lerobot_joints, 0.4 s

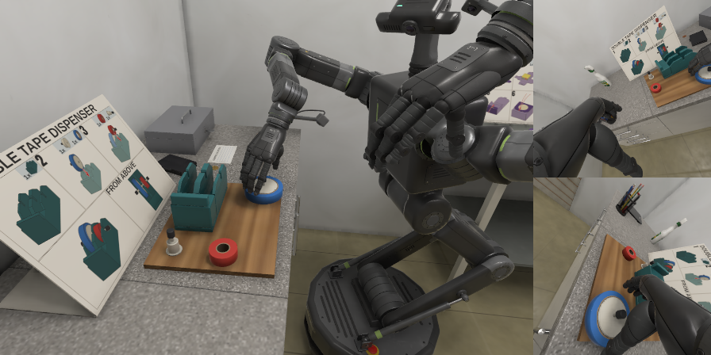R joints 117 19 -99 109 -104 57 -141, 455 66 66, 13 -10 -99, 55 84 -1, 96, tips 15 -19 120, 21 108 123, 4 106 125, -13 104 121, -27 100 105. L joints 46 118 7 106 119 -89 18, 306 422 321, 0 0 -100, -100 0 0, 96, tips 15 12 123, 21 -106 124, 4 -106 125, -13 -107 122, -28 -104 102. Torso joints 198. Base. Camera 551 761 513, -12 -84 -53, -99 14 1
{"right_j1.pos": 116.8, "right_j2.pos": 19.0, "right_j3.pos": -99.0, "right_j4.pos": 109.0, "right_j5.pos": -104.0, "right_j6.pos": 56.6, "right_j7.pos": -141.3, "right_grip.pos": 100, "right_thumb_x.pos": 14.7, "right_thumb_y.pos": -19.4, "right_thumb_z.pos": 120.2, "right_index_x.pos": 20.9, "right_index_y.pos": 107.8, "right_index_z.pos": 123.0, "right_middle_x.pos": 3.7, "right_middle_y.pos": 106.0, "right_middle_z.pos": 125.2, "right_ring_x.pos": -12.7, "right_ring_y.pos": 104.5, "right_ring_z.pos": 121.4, "right_little_x.pos": -27.5, "right_little_y.pos": 99.7, "right_little_z.pos": 104.8, "left_j1.pos": 46.0, "left_j2.pos": 118.2, "left_j3.pos": 6.9, "left_j4.pos": 106.5, "left_j5.pos": 119.1, "left_j6.pos": -89.0, "left_j7.pos": 17.7, "left_grip.pos": 100, "left_thumb_x.pos": 15.0, "left_thumb_y.pos": 12.0, "left_thumb_z.pos": 123.1, "left_index_x.pos": 21.1, "left_index_y.pos": -105.7, "left_index_z.pos": 124.2, "left_middle_x.pos": 4.0, "left_middle_y.pos": -106.2, "left_middle_z.pos": 125.3, "left_ring_x.pos": -12.6, "left_ring_y.pos": -106.9, "left_ring_z.pos": 121.5, "left_little_x.pos": -28.1, "left_little_y.pos": -104.4, "left_little_z.pos": 102.2, "t1.pos": 198.0, "forward.pos": 0.0, "left.pos": 0.0, "turn_left.pos": 0.0}

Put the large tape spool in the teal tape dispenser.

{"right_j1.pos": 117.4, "right_j2.pos": 19.1, "right_j3.pos": -98.5, "right_j4.pos": 108.7, "right_j5.pos": -102.9, "right_j6.pos": 57.0, "right_j7.pos": -142.0, "right_grip.pos": 100, "right_thumb_x.pos": 14.7, "right_thumb_y.pos": -19.4, "right_thumb_z.pos": 119.2, "right_index_x.pos": 20.9, "right_index_y.pos": 111.8, "right_index_z.pos": 121.0, "right_middle_x.pos": 3.8, "right_middle_y.pos": 111.7, "right_middle_z.pos": 122.6, "right_ring_x.pos": -12.6, "right_ring_y.pos": 112.5, "right_ring_z.pos": 118.8, "right_little_x.pos": -27.6, "right_little_y.pos": 109.1, "right_little_z.pos": 98.7, "left_j1.pos": 46.0, "left_j2.pos": 118.2, "left_j3.pos": 6.9, "left_j4.pos": 106.4, "left_j5.pos": 119.1, "left_j6.pos": -89.0, "left_j7.pos": 17.7, "left_grip.pos": 100, "left_thumb_x.pos": 15.0, "left_thumb_y.pos": 12.0, "left_thumb_z.pos": 123.1, "left_index_x.pos": 21.1, "left_index_y.pos": -105.6, "left_index_z.pos": 124.2, "left_middle_x.pos": 4.0, "left_middle_y.pos": -106.2, "left_middle_z.pos": 125.3, "left_ring_x.pos": -12.6, "left_ring_y.pos": -106.9, "left_ring_z.pos": 121.5, "left_little_x.pos": -28.1, "left_little_y.pos": -104.4, "left_little_z.pos": 102.2, "t1.pos": 198.0, "forward.pos": -0.1, "left.pos": 0.0, "turn_left.pos": 0.0}
